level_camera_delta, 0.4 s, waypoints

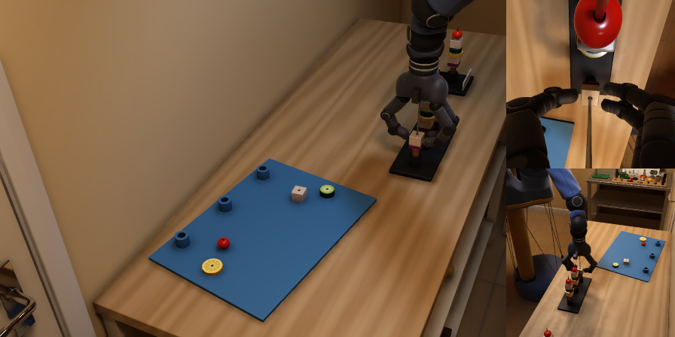R 310 814 1209, 0 100 0, 88 0 -47, 37, tips 0 -31 158, 15 29 160, -15 29 160. Base. Camera 897, -5 58 81, 100 8 0

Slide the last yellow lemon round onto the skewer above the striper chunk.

R488391491500500500511t500495500i500506500m500506500 B500500500
